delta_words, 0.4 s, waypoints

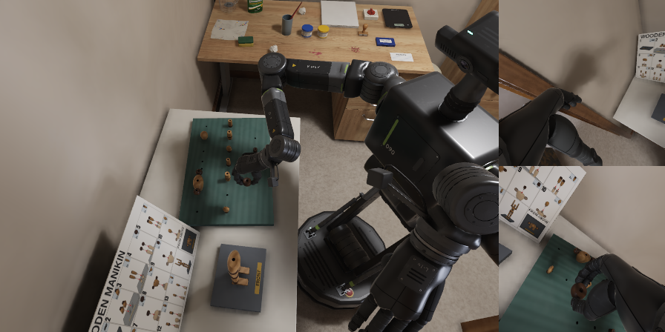R -20 886 525, -4 100 1, -98 -4 17, 24, tips 15 26 124, 23 65 125, 6 65 125, -10 43 56, -22 41 51. L 193 523 95, 0 100 0, 58 0 81, 96, tips 15 12 123, 21 -106 124, 4 -106 125, -13 -107 122, -28 -104 102. Base. Camera 1050, -1 83 55, 100 1 0

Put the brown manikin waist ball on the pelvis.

R left 18 up 49 near 142 ccw 21 close 15t502517496i499491497m500491496r500500500l501499501 L right 0 B500500500
